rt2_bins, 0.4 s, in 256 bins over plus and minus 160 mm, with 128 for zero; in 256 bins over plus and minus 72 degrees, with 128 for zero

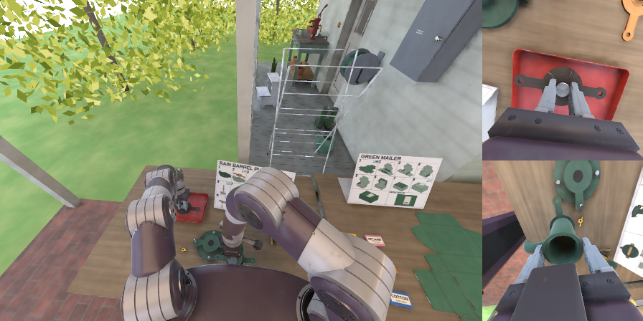R 243 57 209, 0 0 -100, 100 -1 0, 74. L 481 375 72, -20 0 -98, 2 100 0, 27. Base. Camera 24 10 951, 69 6 -72, 9 -100 0

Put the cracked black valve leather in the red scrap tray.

0 128 128 128 128 128 128 82 129 129 120 128 128 128 254 128 128 128
